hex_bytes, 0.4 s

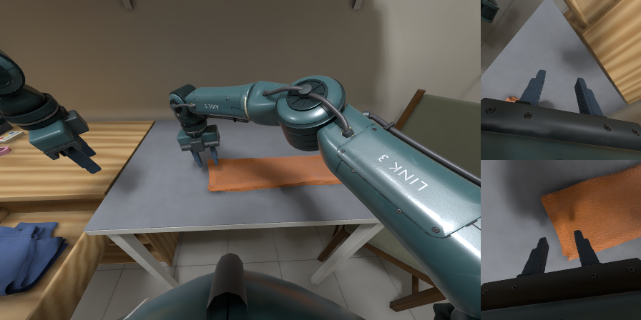R -106 371 412, 13 99 2, 99 -13 6, 43. L -352 262 299, 0 98 20, -62 -16 77, 49. Base. Head -3 41. Camera 605, 0 66 75, 100 0 0

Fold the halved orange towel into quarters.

7EC82A8DD81D8028019CE8008008008008008008ED800800800800800
